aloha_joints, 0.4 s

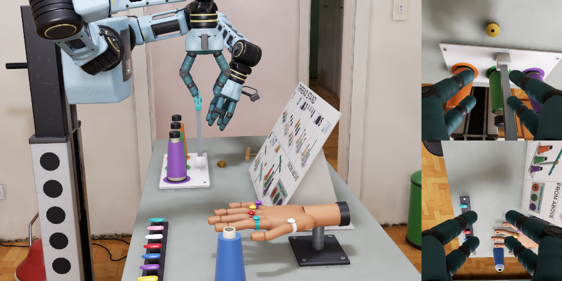R joints 29 114 -14 116 117 -96 19, 338 -419 309, 0 0 -100, 100 -2 0, 32, tips 18 -24 131, 19 24 131, -19 24 131, -19 -24 131. L joints 104 4 -114 79 -46 79 -23, 376 -40 144, -43 -3 -90, 8 -100 0, 40, tips 19 28 131, 19 -28 131, -19 -28 131, -19 28 131. Torso joints 673. Base. Camera 307 -1563 510, 3 96 -27, 100 -4 -3
[1.814, 0.068, -1.995, 1.384, -0.810, 1.385, -0.400, 0.36, 0.019, 0.028, 0.131, 0.019, -0.028, 0.131, -0.019, -0.028, 0.131, -0.019, 0.028, 0.131, 0.511, 1.994, -0.238, 2.027, 2.040, -1.671, 0.340, 0.29, 0.018, -0.024, 0.131, 0.019, 0.024, 0.131, -0.019, 0.024, 0.131, -0.019, -0.024, 0.131, 0.673, 0.000, 0.000, 0.000]

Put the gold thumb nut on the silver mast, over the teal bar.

[1.695, 0.023, -2.086, 1.331, -0.867, 1.267, -0.447, 0.36, 0.019, 0.028, 0.131, 0.019, -0.029, 0.131, -0.019, -0.029, 0.131, -0.019, 0.028, 0.131, 0.514, 1.994, -0.243, 2.030, 2.038, -1.667, 0.340, 0.28, 0.019, -0.024, 0.130, 0.019, 0.025, 0.131, -0.019, 0.025, 0.131, -0.019, -0.024, 0.131, 0.675, 0.000, 0.000, 0.000]
